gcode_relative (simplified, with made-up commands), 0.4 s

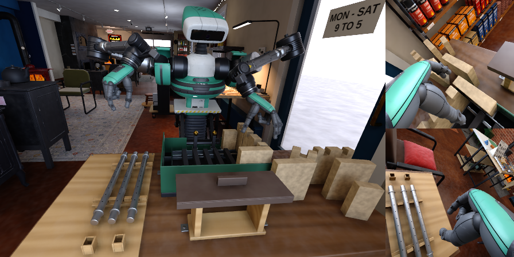R 459 -332 284, 1 0 -100, 70 -71 1, 20, tips 15 23 124, 15 71 126, 7 43 74, -10 40 66, -22 39 59. L 530 149 215, 15 -9 -99, -44 -90 1, 91, tips 14 6 125, 24 -100 125, 6 -99 125, -10 -40 66, -22 -39 59. Base. Camera 1072 -157 455, -92 12 -38, 11 99 4

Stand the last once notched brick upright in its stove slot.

T1 G91 G1 X0.0 Y0.0 Z0.0 A0.0 B0.0 C0.0 S20.0
T2 G91 G1 X4.6 Y91.6 Z-2.2 A-1.1 B-1.7 C-6.2 S90.5
